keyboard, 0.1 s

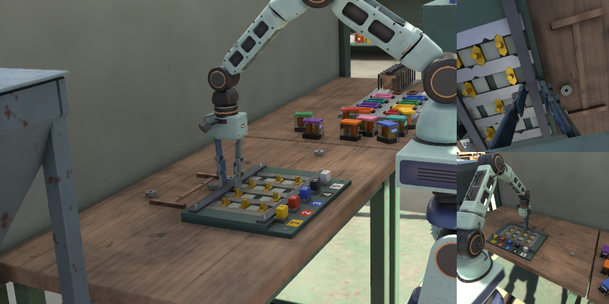R -33 607 1792, 0 100 0, -87 0 49, 33. Base. Camera 1539, -2 28 96, 100 6 0

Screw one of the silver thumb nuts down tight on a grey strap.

> a8 r5 w9 q3 z10
